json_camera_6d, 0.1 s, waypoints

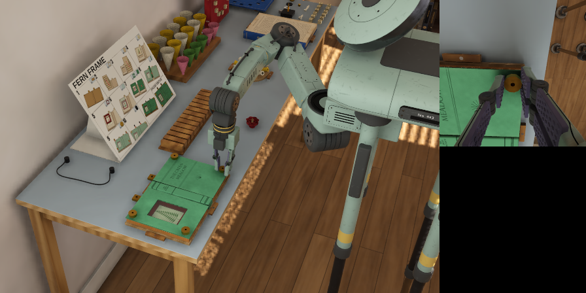R 10 60 1773, -2 77 63, 94 23 -26, 22. Base. Camera 1220, 1 -77 -63
{"arm": {"position": [0.010, 0.060, 1.773], "rotation": [0.344, -0.591, 0.730, 0.939, 0.230, -0.257], "gripper": 0.022}, "base": [0.000, 0.000, 0.000]}

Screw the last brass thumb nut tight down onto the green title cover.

{"arm": {"position": [0.010, 0.062, 1.771], "rotation": [0.969, -0.145, 0.198, 0.245, 0.618, -0.747], "gripper": 0.019}, "base": [0.000, 0.000, 0.000]}
